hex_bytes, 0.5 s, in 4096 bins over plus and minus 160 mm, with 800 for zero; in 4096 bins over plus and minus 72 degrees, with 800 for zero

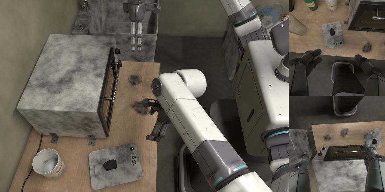R -28 575 688, 0 100 0, -6 0 -100, 126, tips 0 -75 146, 12 74 147, -12 74 147. L 24 681 351, -38 93 -3, 3 4 100, 85, tips 0 55 146, 12 -47 147, -12 -47 147. Camera 991, 0 82 57, 100 0 0

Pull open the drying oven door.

8008008008008008000008008008008008008008008008008586F1D71853A3C7DA9248007197F48008AA7E68008AA7E6
